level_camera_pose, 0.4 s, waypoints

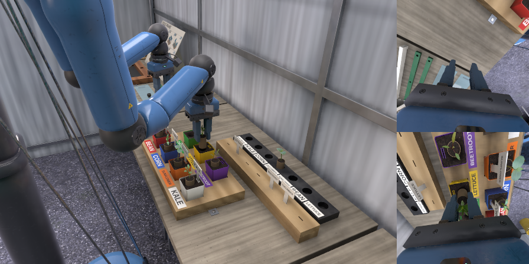R 7 485 809, 0 100 0, -92 0 -39, 24. L -150 455 1118, 0 100 0, -73 0 -68, 35. Base. Camera 1457, -1 50 86, 100 1 0
R502621452500600500408500461024 L463614529500600500427500432035 B500500500

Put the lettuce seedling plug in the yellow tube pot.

R502623452500600500408500460022
